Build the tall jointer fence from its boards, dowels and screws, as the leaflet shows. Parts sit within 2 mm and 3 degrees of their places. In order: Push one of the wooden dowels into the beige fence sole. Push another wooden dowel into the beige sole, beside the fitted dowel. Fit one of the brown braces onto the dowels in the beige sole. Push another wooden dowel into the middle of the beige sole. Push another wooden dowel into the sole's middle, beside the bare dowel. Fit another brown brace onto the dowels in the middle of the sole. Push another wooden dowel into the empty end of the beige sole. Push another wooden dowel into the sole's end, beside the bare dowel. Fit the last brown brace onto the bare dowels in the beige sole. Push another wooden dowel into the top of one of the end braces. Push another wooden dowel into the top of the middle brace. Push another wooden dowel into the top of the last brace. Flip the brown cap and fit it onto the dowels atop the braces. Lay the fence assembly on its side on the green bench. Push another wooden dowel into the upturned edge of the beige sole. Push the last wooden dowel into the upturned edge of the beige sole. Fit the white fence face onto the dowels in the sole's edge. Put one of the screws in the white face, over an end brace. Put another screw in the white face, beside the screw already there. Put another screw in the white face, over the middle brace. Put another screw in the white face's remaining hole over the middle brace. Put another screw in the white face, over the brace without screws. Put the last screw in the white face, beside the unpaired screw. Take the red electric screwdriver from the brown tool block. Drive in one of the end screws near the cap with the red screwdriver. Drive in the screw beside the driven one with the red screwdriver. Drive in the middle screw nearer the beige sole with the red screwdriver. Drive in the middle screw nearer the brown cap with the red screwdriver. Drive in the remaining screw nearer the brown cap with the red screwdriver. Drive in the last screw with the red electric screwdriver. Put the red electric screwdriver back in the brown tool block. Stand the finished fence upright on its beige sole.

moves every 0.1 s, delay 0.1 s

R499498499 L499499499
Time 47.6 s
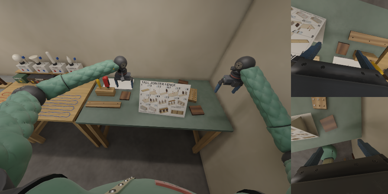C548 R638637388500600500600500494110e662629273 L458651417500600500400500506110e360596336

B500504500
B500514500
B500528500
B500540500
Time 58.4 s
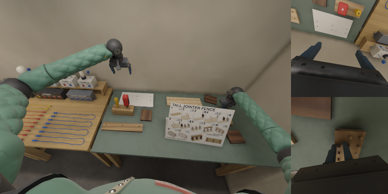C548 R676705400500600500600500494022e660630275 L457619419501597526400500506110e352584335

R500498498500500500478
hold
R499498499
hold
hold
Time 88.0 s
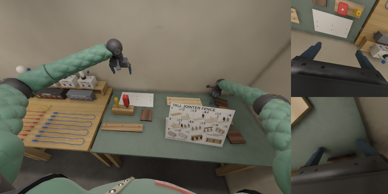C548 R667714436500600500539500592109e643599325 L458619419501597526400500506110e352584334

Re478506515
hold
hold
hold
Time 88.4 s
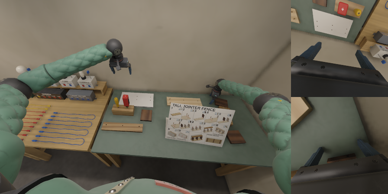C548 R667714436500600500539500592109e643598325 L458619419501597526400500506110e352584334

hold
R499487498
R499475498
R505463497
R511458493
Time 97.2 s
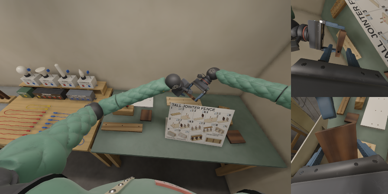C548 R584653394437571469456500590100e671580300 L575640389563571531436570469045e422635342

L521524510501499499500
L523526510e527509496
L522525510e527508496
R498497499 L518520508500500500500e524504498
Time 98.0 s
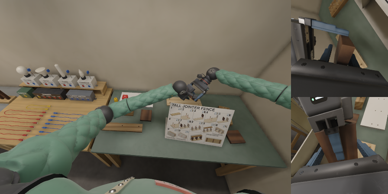C548 R584653394437571469456500590100e671580300 L589657396564571531437571469045e435639340

L501500499
L500499499500500500460
L500499499500500500460
L499498499500500500460
L499499499500500500461
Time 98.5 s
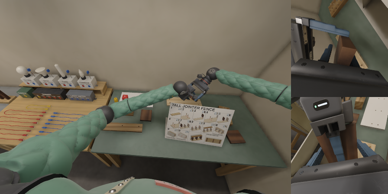C548 R584654394437571469456500590100e671580300 L589657396564570531437571469028e436639340

hold
hold
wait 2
R499498499500500500510
hold
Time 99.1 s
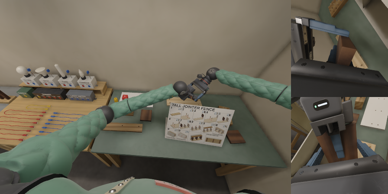C548 R584654394437571469456500590100e671580300 L589657396564570531437571469018e435639340

L500498499
hold
hold
hold
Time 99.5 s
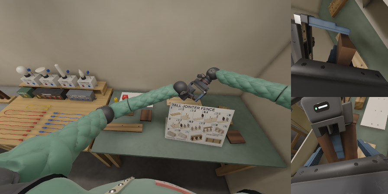C548 R584653394437571469456500590110e671580300 L590657397563571531437571469018e436639340

R505491502 L491506495
R512483505 L484513493499499500500
R523476508 L482516497495493500500
R531475507 L485512504490485499500
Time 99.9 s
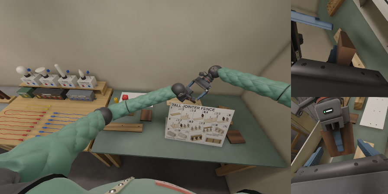C548 R589648396437571468456500590110e672578299 L585662395562572532438570464018e432642337

R545482504e504492496 L488511509485479499500
R554491499e505495494 L489510513482475500500
R552497496e504499493 L489510514480474500500
R543498496e501501498 L489509514480473500500
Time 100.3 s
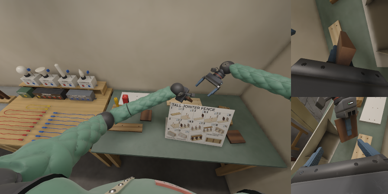C548 R607643397437571469456500590110e675575295 L581666400554578533453559435018e436646334

R531498497e499501501 L487510514480473500500
R521498497 L487508513481473499500
R509498497 L487508513481473499500
R502498498 L489509513481474500500e530501495
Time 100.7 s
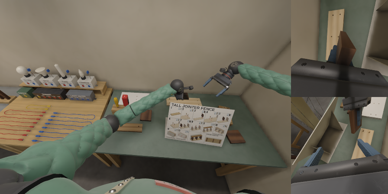C548 R619643396437571469456500590110e677573291 L576671406543586527485536408018e443649330

L489509513481473500500e532500496
L490508512482473500500e527496500
L489508513486472502500e515485513
R498498499 L488508514489470504500e506476523
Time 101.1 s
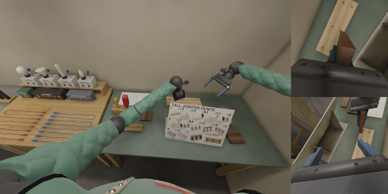C548 R620644396437571469456500590110e677574291 L572677412532593517528508404018e453649329

L487507515491469504500e504474526
L487508515491468504500e511477520
L488507514491469505500e516478517
L489507512491469505500e519479515
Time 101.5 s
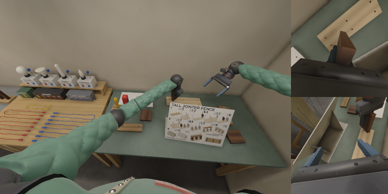C548 R619644396437571469456500590110e677574291 L567680418520597516563500423018e452643335

L488507513491469505500e522481512
L488508513491469504500e522478513
L489508512491469504500e525479512
L490508510491469505500e526478511
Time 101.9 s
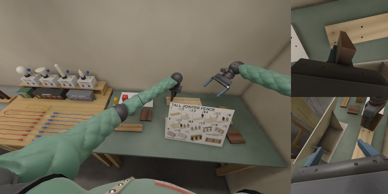C548 R619644396437571469456500590110e677573291 L562685425506600508593497464018e458634342

L491510507493474504500e525480511
L492512507495480503500
L495516504497489501500
L497517502499496500500
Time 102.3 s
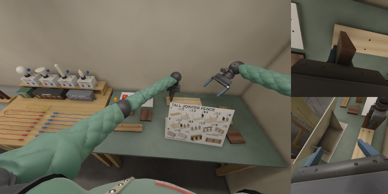C548 R619644396437571469456500590110e677573290 L560691428500600500600500492018e463630343

L498511500
hold
L499498499
L498498499500500500500
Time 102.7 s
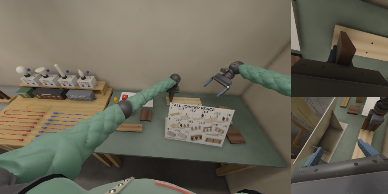C548 R619643396437571469456500590110e677573290 L559695428500600500600500493018e464631343

L499498499
hold
hold
L499497499
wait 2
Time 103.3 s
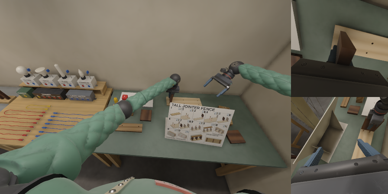C548 R619644396437571469456500590110e677573291 L559695428500600500600500493018e464631343

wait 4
L499497498
hold
hold
hold
L499502500
L499506500
